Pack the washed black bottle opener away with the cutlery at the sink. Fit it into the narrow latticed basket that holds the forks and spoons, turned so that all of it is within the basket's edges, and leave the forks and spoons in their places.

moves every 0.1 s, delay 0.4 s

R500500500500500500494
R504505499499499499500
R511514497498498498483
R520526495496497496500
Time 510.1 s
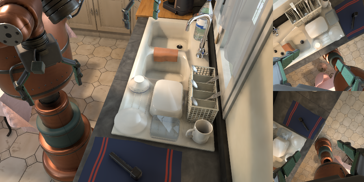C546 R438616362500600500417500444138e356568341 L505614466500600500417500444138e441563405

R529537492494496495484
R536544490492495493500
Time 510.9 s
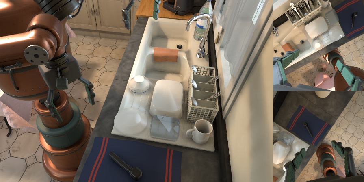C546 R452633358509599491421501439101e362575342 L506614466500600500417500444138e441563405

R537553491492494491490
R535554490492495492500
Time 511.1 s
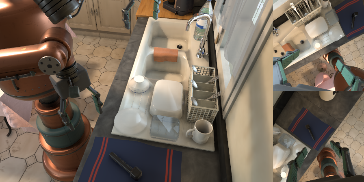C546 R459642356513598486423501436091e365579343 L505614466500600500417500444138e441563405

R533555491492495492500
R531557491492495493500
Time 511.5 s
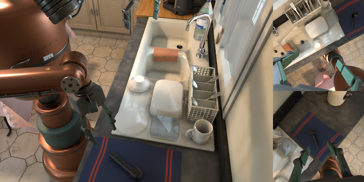C546 R471659352523595478428502431072e372588345 L505614466500600500417500444138e441563405

R525556493494496493500
R522549494494496494500
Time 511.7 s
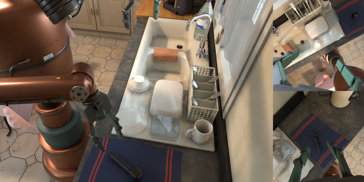C546 R477669351527593475430501429072e375593346 L505614466500600500417500444138e441563405

R517539495495497495500
R511526497
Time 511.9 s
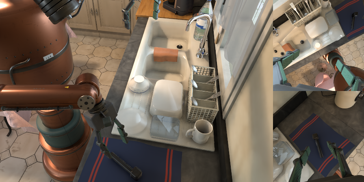C546 R482679349531591472432501427072e378598348 L506614466500600500417500444138e441563405

hold
hold
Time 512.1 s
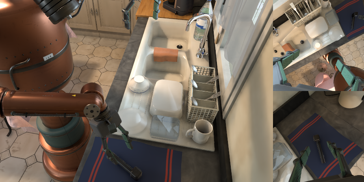C546 R486688348535589470434500425072e381604351 L506614466500600500417500444138e441563405

hold
hold
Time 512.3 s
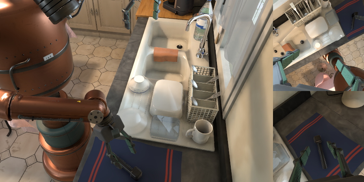C546 R489695347537587468435500424072e383609353 L506614466500600500417500444138e441563405

R505510495500500499493
R511521490500500499487
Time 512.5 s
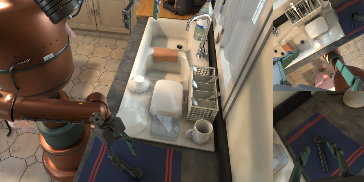C546 R490697347538587467435500424072e384611354 L506614466500600500417500444138e441563405

R516533486
R518538484500500500488
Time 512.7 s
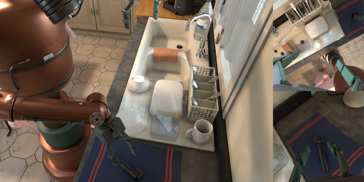C546 R490697347538586467435500424072e384611354 L505614466500600500417500444138e441563405

R517537486
R514531488
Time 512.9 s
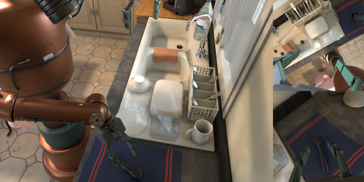C546 R491698346539586467435500424070e384612354 L505614466500600500417500444138e441563405

R509520492
R504510496
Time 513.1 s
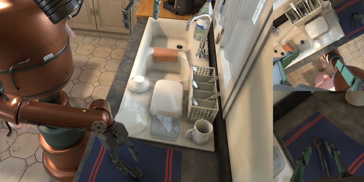C546 R494704344538586468435500424057e386616357 L505614466500600500417500444138e441563405

hold
R500500500499500499460
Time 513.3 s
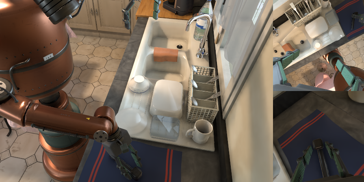C546 R497710341538587468436500424055e389621362 L506614466500600500417500444138e441563405

R500500500500500500460
R500500500500500500460
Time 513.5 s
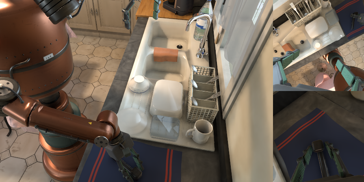C546 R498714340538587468435500424055e391625366 L506614466500600500417500444138e441563405

R500500500500500500460
R499500500500500500460
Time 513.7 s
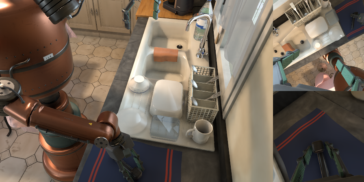C546 R498714340538586468436500424055e392626367 L505614466500600500417500444138e441563405

R499500500500500500490
R500500500500500500490
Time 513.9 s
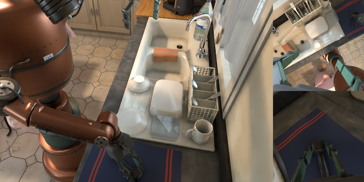C546 R498714340539586467436500424046e392625367 L505614466500600500417500444138e441563405

R500500500500500500490
hold
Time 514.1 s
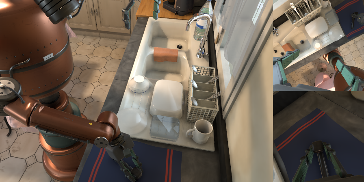C546 R498714340539586467436500424039e392626367 L506614466500600500417500444138e441563405

hold
R499487501
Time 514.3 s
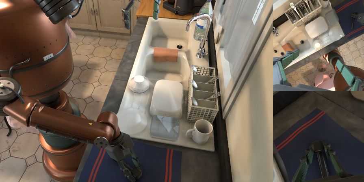C546 R498714340539586467436500424039e392626367 L505614466500600500417500444138e441563405

R500473502500499499500
R502455509501496495500
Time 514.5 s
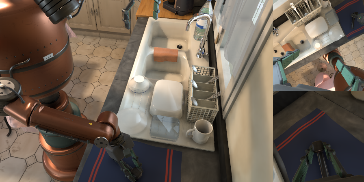C546 R498714340539586467436500424039e392626367 L505614466500600500417500444138e441563405

R505445519503493491500
R507442531504489485500
R509442539505487482500
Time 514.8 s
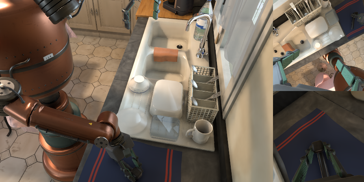C546 R498714340539586467436500424039e392625366 L506614466500600500417500444138e441563405

R510444544506485479500
R511444547507483478500e468493473
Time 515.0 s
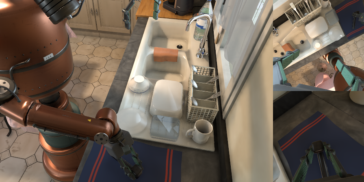C546 R499707340541585468437501423039e390621363 L506614466500600500417500444138e441563405

R512446548507482476500
R512448550507482476500 L500500499500500500493
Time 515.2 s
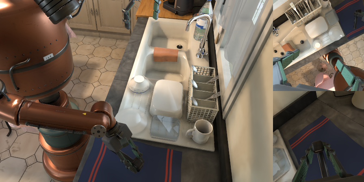C546 R500698345549583471441507420039e385616356 L506614466500600500417500444138e441563405

R513451551507482475500 L503503491500499502500
R512454552507482475500 L508507481499498504481e504506499
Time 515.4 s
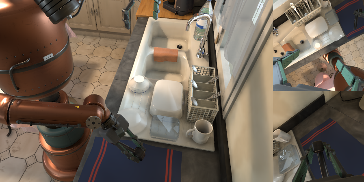C546 R502688352560577478449515415039e380612351 L505614466500600500417500444138e441563405

R512459551506482475500 L514512469498497507500e503499501
R512462551507482475500 L519516458498496509479e506497503
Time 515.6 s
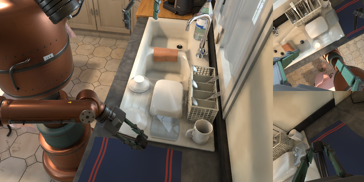C546 R504680360571569487460525412039e375611347 L506614466500600500417500444138e441563405

R512466552507482475500 L522519451497495510500e508491506
R512469553507483474500 L524520448497495510479e512487509
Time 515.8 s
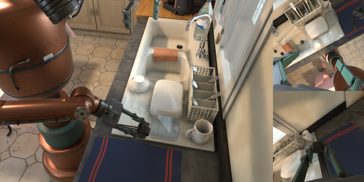C546 R506671368581559498474533409039e371613345 L506614465499600500417499444134e442564405

R512472554506483474500 L524521447496495511500e515481513
R511476557506482475500 L524520446496495511482e521486513
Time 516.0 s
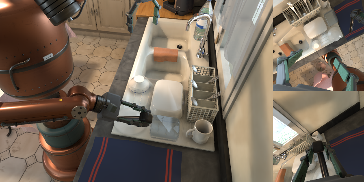C546 R508664377588546508488539408039e369615344 L508616461496600499418496443119e442565405

R512482559506482476500 L523520447496495510500e524486515
R512488559506483477500 L522518450496495509487e526495512
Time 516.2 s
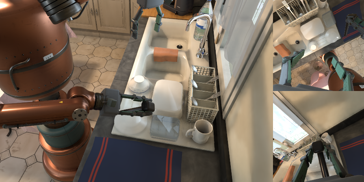C546 R510658385593533519504543410039e370615344 L511619453489599498420491440107e443564406

R510494552505486480500 L518515459497495507500e524502509
R508496541504489484500 L514511469497496506500
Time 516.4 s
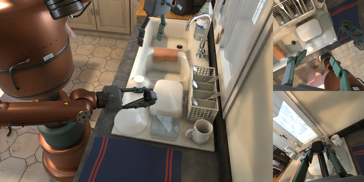C546 R513653394594517529519544412039e373613346 L515623444483598497423484438093e446561408

R504498525 L507506482
R501498512501497496500 L503502491
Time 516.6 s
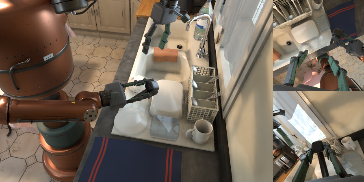C546 R515650404592503540535543417039e379613350 L519626435476597495426478436082e450559410

hold
hold
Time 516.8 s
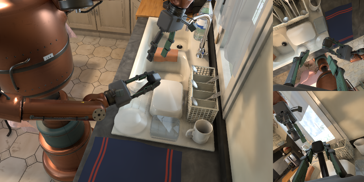C546 R517649413587490548547540422039e385617356 L523629427471596493429474435077e454559412

hold
R500500501
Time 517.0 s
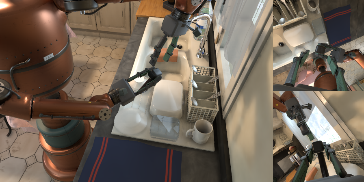C546 R518648419584483552554538425039e388620361 L525631423469595491431471434077e457561412

hold
hold
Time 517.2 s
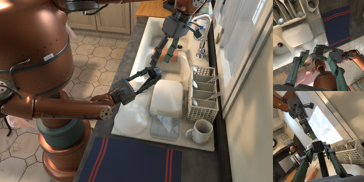C546 R518648420583482552555538425039e389621361 L525631422469594490431470434077e458561412

R498499501
L499499501
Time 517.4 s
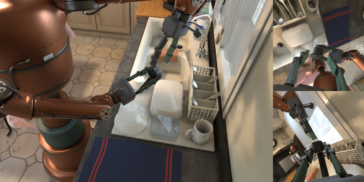C546 R518648420583482552555538426039e389621361 L525631422469594490431470434077e458561412

hold
hold
